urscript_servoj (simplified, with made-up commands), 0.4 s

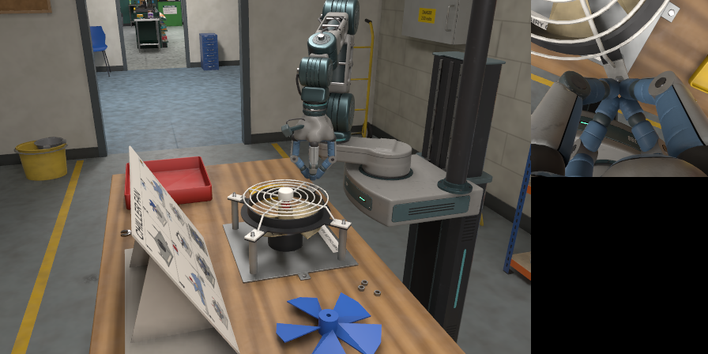R joints 35 -90 -17 137 0 61 164, 323 91 140, 0 0 -100, -32 -95 0, 5, tips 0 -12 157, 11 0 157, 0 12 157, -12 0 156. Torso joints 588. Base. Camera 723 1159 597, -23 -90 -38, -97 25 -1
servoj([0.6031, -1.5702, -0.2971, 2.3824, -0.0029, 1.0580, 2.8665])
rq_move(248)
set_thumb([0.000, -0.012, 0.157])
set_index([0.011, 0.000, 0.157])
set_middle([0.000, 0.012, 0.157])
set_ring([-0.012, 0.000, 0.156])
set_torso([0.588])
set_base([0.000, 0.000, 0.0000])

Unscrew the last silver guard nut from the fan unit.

servoj([0.6007, -1.5687, -0.2851, 2.3982, -0.0022, 1.0301, 2.8888])
rq_move(255)
set_thumb([0.000, -0.010, 0.156])
set_index([0.008, 0.000, 0.155])
set_middle([0.000, 0.009, 0.155])
set_ring([-0.009, 0.000, 0.155])
set_base([0.000, 0.000, 0.0003])
